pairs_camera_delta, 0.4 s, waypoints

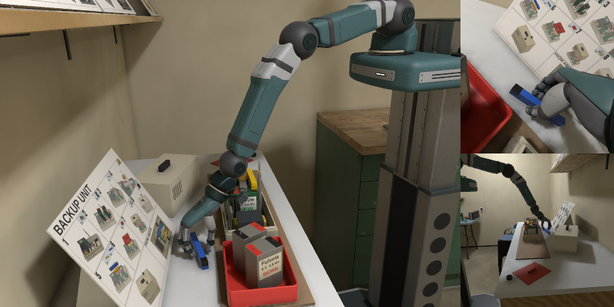R -78 248 965, 8 97 23, -95 15 -28, 26, tips 15 26 124, 21 68 126, 4 67 126. Camera 587, -5 -94 -35

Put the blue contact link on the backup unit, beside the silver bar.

position x=+0 y=+1 z=+1 rotation rx=-0.1 ry=+0.0 rz=+0.1 grip=-10 thumb thumb_x=+0 thumb_y=+5 thumb_z=+0 index index_x=+0 index_y=-6 index_z=+0 middle middle_x=+0 middle_y=-6 middle_z=+0
